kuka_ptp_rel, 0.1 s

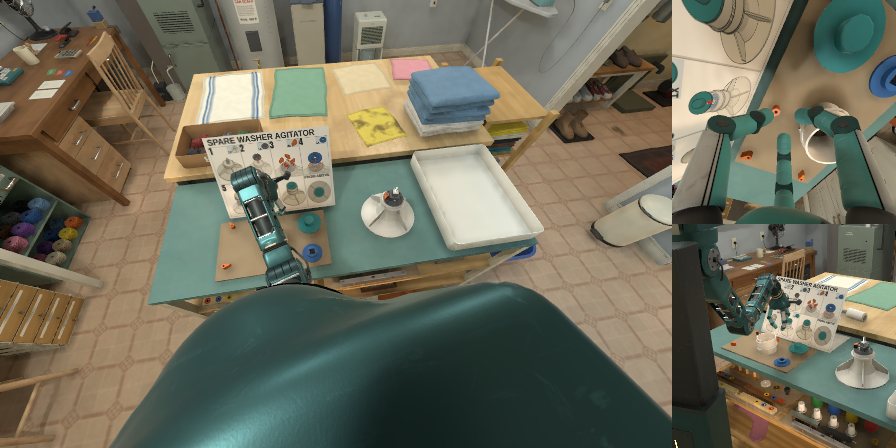R joints 5 29 88 -12 -79 -163, 587 -65 98, -1 0 -100, -92 40 1, 30, tips 0 -23 153, 20 12 153, -20 12 152. Torso joints 748. Camera 88 -34 767, 43 -26 -86, -51 -86 0

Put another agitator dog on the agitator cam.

PTP_REL {A1 -0.62, A2 -0.17, A3 -1.99, A4 -0.26, A5 2.09, A6 0.72}
GRIP(30.0)
